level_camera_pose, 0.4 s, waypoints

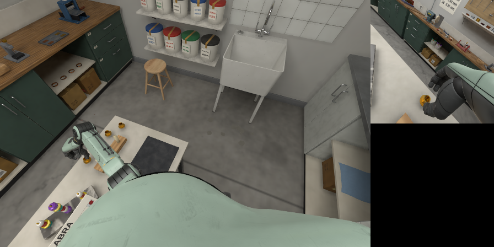R -571 847 358, 0 100 -7, -100 0 9, 43, tips 20 26 148, 31 88 150, 8 88 150, -14 48 78. Base. Camera 953, 0 83 56, 100 0 0
R357712340500600493400500509043t500500500i500500500m500500500r500500500 B500500500

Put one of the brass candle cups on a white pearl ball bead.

R362719347500600500403500523042t500499500i500499500m500499500r501500502
